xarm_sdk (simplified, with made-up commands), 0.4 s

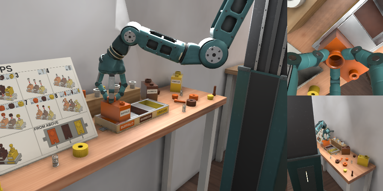R 399 -288 100, 1 -1 -100, -53 85 -1, 24, tips 0 -20 150, 18 10 150, -17 10 150. Base. Camera 826 513 397, -55 -78 -30, -82 57 4
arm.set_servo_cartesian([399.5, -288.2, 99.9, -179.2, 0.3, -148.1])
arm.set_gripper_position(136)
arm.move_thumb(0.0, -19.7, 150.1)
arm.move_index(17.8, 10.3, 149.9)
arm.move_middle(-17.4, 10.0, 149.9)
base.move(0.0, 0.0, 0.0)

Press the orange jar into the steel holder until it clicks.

arm.set_servo_cartesian([399.2, -288.9, 99.3, -180.7, 0.2, -148.2])
arm.set_gripper_position(64)
arm.move_thumb(0.0, -21.0, 150.2)
arm.move_index(17.8, 10.3, 151.1)
arm.move_middle(-17.4, 10.0, 151.1)
